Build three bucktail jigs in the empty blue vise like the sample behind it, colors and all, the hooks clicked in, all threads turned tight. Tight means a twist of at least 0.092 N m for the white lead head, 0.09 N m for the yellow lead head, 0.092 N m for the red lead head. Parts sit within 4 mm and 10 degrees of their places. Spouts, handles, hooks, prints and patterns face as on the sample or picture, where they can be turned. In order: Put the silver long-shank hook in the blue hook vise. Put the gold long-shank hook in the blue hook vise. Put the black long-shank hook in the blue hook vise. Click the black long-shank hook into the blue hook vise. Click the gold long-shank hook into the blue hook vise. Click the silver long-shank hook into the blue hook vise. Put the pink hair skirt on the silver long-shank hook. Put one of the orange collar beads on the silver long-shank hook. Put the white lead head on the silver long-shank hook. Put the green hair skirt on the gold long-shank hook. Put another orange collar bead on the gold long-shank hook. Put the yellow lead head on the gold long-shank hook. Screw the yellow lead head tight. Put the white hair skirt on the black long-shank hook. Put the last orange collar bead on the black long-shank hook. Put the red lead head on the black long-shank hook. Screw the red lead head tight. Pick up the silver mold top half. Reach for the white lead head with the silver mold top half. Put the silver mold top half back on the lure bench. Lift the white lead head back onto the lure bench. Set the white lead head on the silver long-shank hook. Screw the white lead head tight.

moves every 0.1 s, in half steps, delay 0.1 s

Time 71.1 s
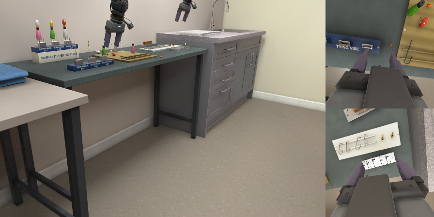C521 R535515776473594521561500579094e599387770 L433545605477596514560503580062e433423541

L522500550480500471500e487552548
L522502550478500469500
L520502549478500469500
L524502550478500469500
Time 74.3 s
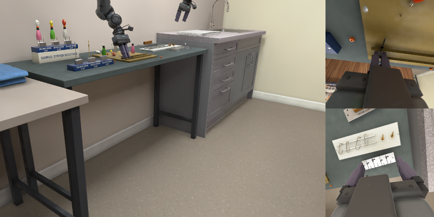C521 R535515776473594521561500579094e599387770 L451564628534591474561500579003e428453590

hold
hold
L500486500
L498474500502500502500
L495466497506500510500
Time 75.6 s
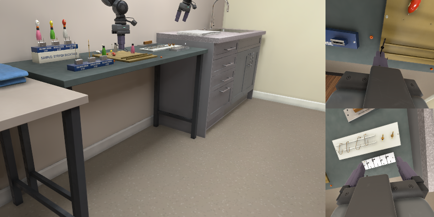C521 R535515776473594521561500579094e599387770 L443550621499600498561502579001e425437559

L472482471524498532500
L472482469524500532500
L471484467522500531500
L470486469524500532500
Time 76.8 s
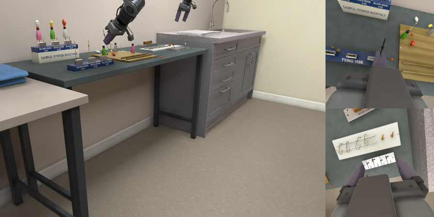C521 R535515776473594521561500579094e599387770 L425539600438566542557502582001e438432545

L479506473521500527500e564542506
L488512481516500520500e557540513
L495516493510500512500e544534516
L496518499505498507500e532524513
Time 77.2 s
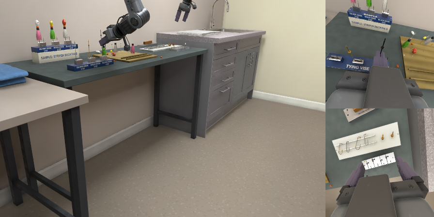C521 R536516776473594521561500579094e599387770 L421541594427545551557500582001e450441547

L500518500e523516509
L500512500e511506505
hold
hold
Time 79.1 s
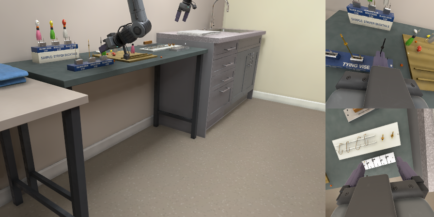C521 R535515776473594521561500579094e599387770 L421549594425543551557501582001e460448550

L500514500
L500516502e520512511
L498516500e521510509
L500512500
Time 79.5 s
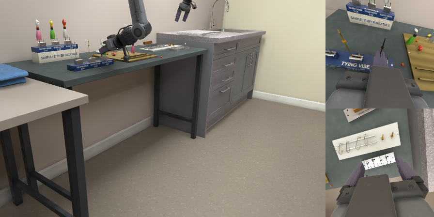C521 R535515776473594521561500579094e599387770 L421551594425542551557500582001e462449552

hold
L502508500
L502502498
hold
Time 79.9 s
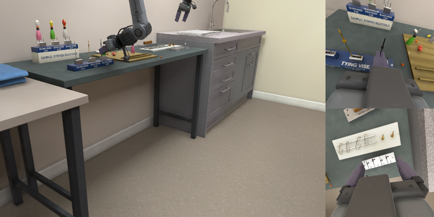C521 R535516776473594521561500579094e598387770 L421551594425542551557500582001e464450552

L502502498
hold
hold
hold
L502500498
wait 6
L502500498500500500517
hold
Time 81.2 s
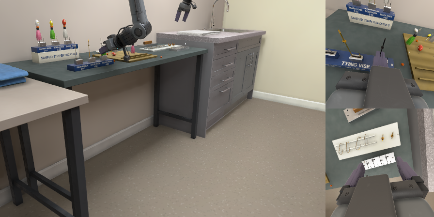C521 R535515776473594521561500579094e599387770 L421551594425542551557501582001e463449552

hold
hold
hold
hold
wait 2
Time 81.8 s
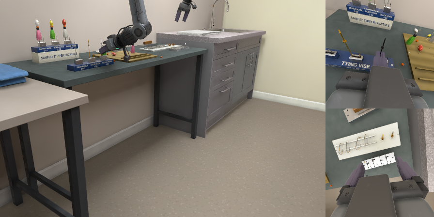C521 R535515776473594521561500579094e599387770 L421551594425542551557501582001e463449552

hold
hold
hold
hold
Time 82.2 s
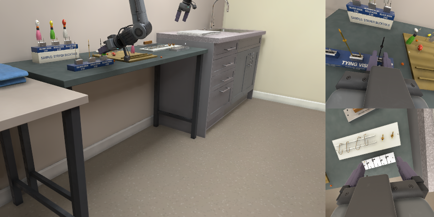C521 R535515776473594521561500579094e599387770 L421551594425542551557501582018e463449552

hold
L498500500500500500482
hold
L500500500
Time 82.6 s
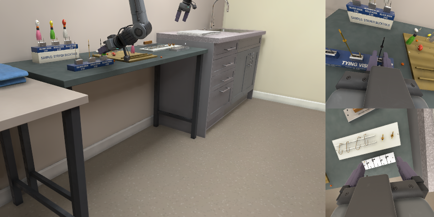C521 R535515776473594521561500579094e599387770 L421551594425543551557501582018e463449552

hold
hold
hold
hold
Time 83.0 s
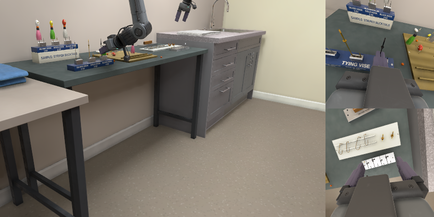C521 R535515776473594521561500579094e599387770 L421551594425542551557501582001e463449552

L500504502
L498510502
L497516503
L497520503
L497522505
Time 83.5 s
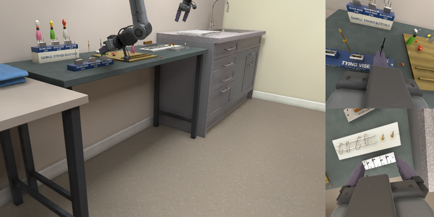C521 R535516775473594521561500579094e598387770 L421551594425541552557500582001e464450553

L497522505
L497518505
L497514503
L500508502
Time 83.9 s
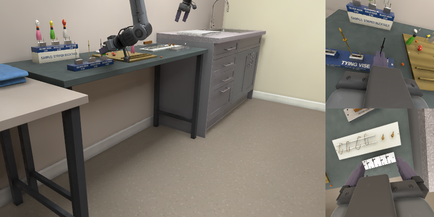C521 R535516775473594521561500579094e598387770 L421551594425541552557500582001e464450553

L500504502
L500502502
L500500500
hold
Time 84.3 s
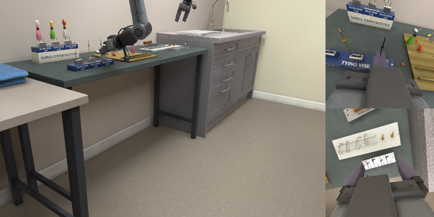C521 R535516776473594521561500579094e599387770 L421551594425542551557500582001e463449552

hold
hold
hold
L500498500
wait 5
L502496500
hold
hold
L502496500500500500517
hold
hold
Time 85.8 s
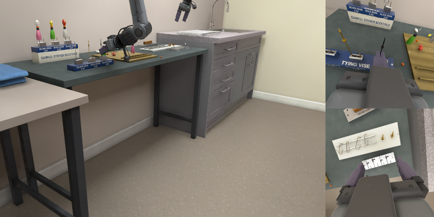C521 R535515776473594521561500579094e599387770 L421551594425542551556501583001e463449552

hold
hold
L502500498
hold
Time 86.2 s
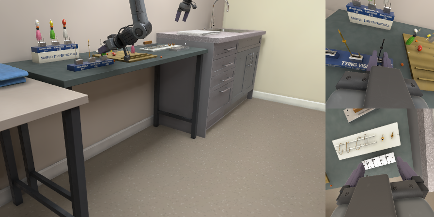C521 R535515776473594521561500579094e599387770 L421550594425542551556500583018e463449551

L500502500
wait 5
L500502500
hold
hold
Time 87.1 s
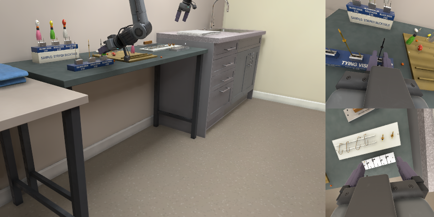C521 R535515776473594521561500579094e599387770 L421551594425542551557501582018e463449552

hold
L508498494
L517496487
L525496479e521492486
L523494470e529490482
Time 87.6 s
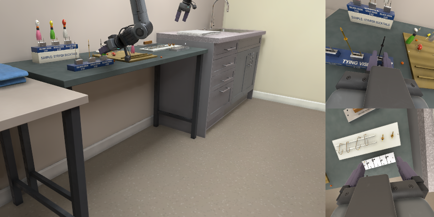C521 R535515776473594521561500579094e599387770 L423550593425542551557501583018e464449551

L500496455e520488484
L473498445e504490491
L460498440
L460500442
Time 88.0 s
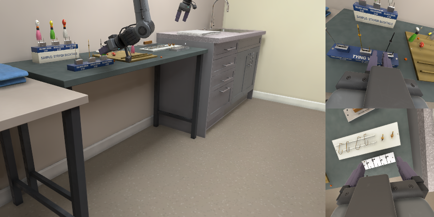C521 R535515776473594521561500579094e599387770 L423550584425542551557500582018e468447548

L462502461
L463504482
L469504499
L477504511
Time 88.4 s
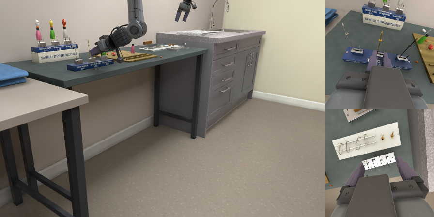C521 R535515776473594521561500579094e599387770 L414550575425542551557500582018e467447548

L481504512
L483504511
L490502506
hold
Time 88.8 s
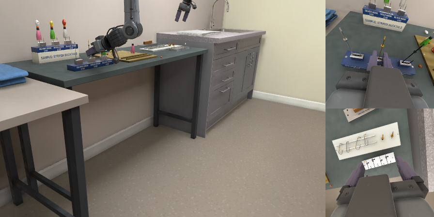C521 R535515776473594521561500579094e599387770 L410551577425542551557501582018e465448549

L502500500
hold
L500500500500500500482
L500500500
hold
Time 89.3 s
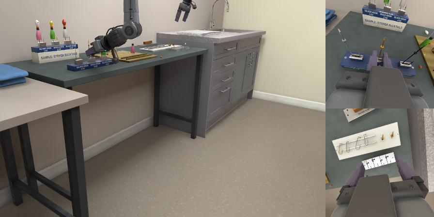C521 R535515776473594521561500579094e599387770 L409551577425542551557501582018e464448549

hold
hold
hold
hold
L500506502
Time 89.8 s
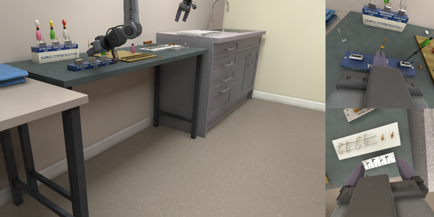C521 R535515776473594521561500579094e599387770 L409551577425542551557501582001e464448549

L498512502
L497516503
L497522505
L497522505
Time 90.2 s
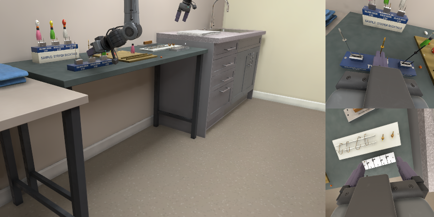C521 R535516775473594521561500579094e599387770 L409551577425541552557500582001e465449551

hold
L497516505
L499510504
L500504502
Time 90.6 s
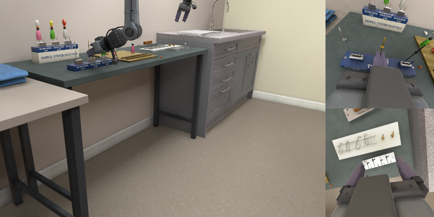C521 R535516775473594521561500579094e598387770 L409551577425541552557500582001e466449551

L502500502
hold
hold
hold
hold
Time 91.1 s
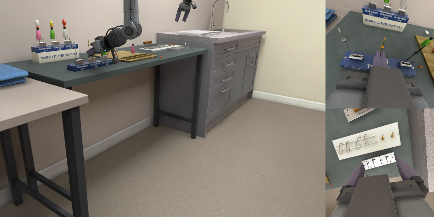C521 R535515776473594521561500579094e599387770 L409551577425542551556500583001e465448550

hold
L502498500
hold
L502496500
hold
hold
L502498500
L502500500500502500517
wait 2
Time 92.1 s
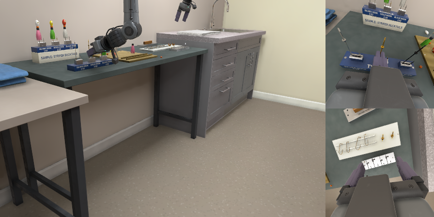C521 R535515776473594521561500579094e599387770 L409551577425542551557500582001e465448550

hold
hold
L498500500
hold
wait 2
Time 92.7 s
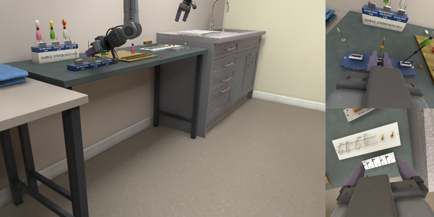C521 R535515776473594521561500579094e599387770 L409551577426542551557500582018e465448550

L510498494
L518496485
L526496477
L521496470
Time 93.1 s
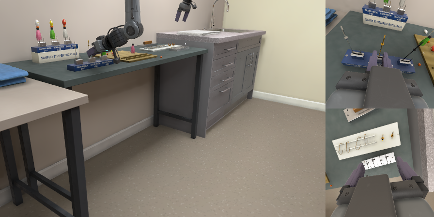C521 R535515776473594521561500579094e599387770 L412551575426543551557500582018e466447549

L499496457
L473496447
L460498442e500520527
L459500444e501532541
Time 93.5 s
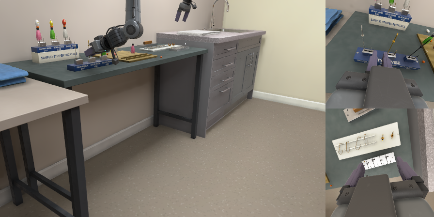C521 R535515776473594521561500579094e599387770 L410550565426542552557500582018e468448550

L462500461e499530541
L466502480e491520531
L469504499e487510520
L477506509e488504510
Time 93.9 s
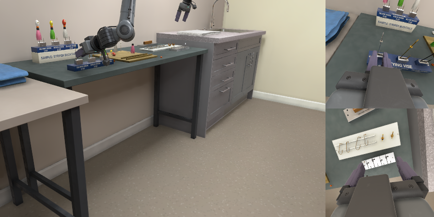C521 R535515776473594521561500579094e599387770 L402550558426542552557500582018e467454558

L481504512e489500504
L483504511e489500502
Le494500501
L497502503
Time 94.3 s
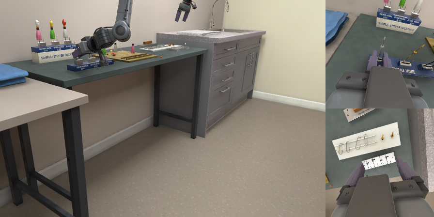C521 R535516776473594521561500579094e599387770 L398551560425542551557500582018e465455559

L500500500
hold
L500500500500500500482
hold
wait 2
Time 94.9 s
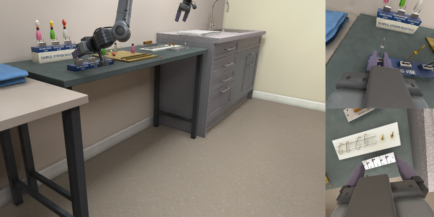C521 R535515776473594521561500579094e599387770 L398551560425542551557500582018e465455559

hold
hold
hold
L498506502
